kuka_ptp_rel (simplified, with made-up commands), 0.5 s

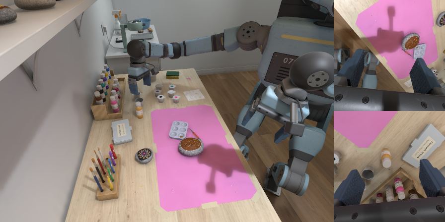R joints 36 68 -18 96 78 -104 95, 546 -589 958, 9 9 -99, 98 16 11, 94. L joints 98 13 -85 83 -84 82 -102, 623 -53 1058, 10 -24 -96, 11 -96 25, 79. Torso joints 194. Camera 1045 -39 1397, -61 -49 -63, -61 79 -3

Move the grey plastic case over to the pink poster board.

R: PTP_REL {A1 5.03, A2 -6.72, A3 -2.58, A4 -10.98, A5 -7.98, A6 1.67, A7 12.18}
L: PTP_REL {A1 -11.51, A2 -1.94, A3 0.51, A4 -2.21, A5 -18.52, A6 -30.07, A7 14.23}
L: GRIP(67.0)
